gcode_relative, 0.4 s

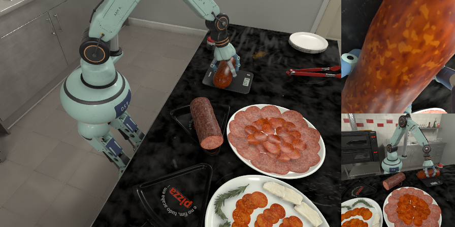R 500 248 52, 34 4 -94, 94 -2 34, 71, tips 0 -58 145, 23 28 144, -23 28 144. Camera 592 -713 733, -26 64 -72, 93 37 -1

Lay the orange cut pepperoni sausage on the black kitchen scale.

G91 G1 X0.4 Y-0.1 Z-2.5 A-0.2 B-0.3 C0.0 S119.5
M100 (thumb) 0.0 -61.1 9.2
M100 (index) 64.1 43.2 17.8
M100 (middle) -63.3 43.5 17.4
